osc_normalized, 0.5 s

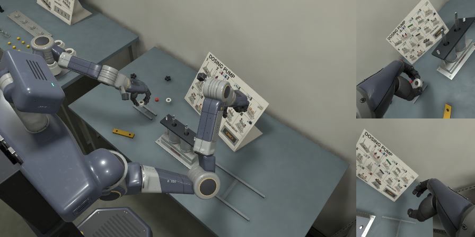R 593 -296 1231, 0 0 -100, 99 -17 0, 43, tips 15 18 125, 23 76 126, 6 76 126, -10 40 67, -21 39 59. L 476 96 1080, 0 1 -100, -94 35 0, 21, tips 15 -28 124, 24 -63 126, 6 -64 125, -10 -43 56, -22 -42 51. Base. Camera -69 -629 2123, 45 41 -79, 67 -74 0

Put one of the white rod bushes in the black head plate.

[-0.001, -0.002, 0.000, 0.000, 0.000, 0.000, 0.09, 0.000, 0.000, 0.000, 0.000, 0.000, 0.000, 0.000, 0.000, 0.000, 0.000, 0.000, 0.000, 0.000, 0.000, 0.000, 0.082, -0.675, 0.322, -0.009, 0.004, -0.088, 0.88, 0.000, 0.000, 0.000, 0.000, 0.000, 0.000, 0.000, 0.000, 0.000, 0.000, 0.000, 0.000, 0.000, 0.000, 0.000, 0.000, 0.000, 0.000]
